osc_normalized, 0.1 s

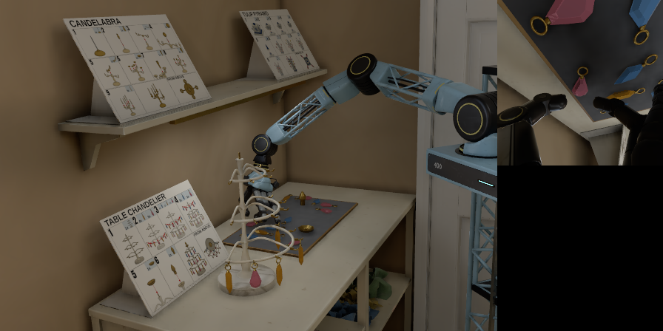R 583 -632 44, 31 17 -94, -29 95 8, 42, tips 0 -34 158, 30 124 157, 0 32 160, -30 124 157. Base. Camera 1190 1319 788, -29 -92 -26, -95 31 -5

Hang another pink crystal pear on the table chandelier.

[0.005, 0.003, -0.011, -0.004, -0.005, -0.007, 0.45, 0.000, 0.000, 0.000, 0.000, 0.000, 0.000, 0.000, 0.000, 0.000, 0.000, 0.000, 0.000, 0.000, 0.000, 0.000]
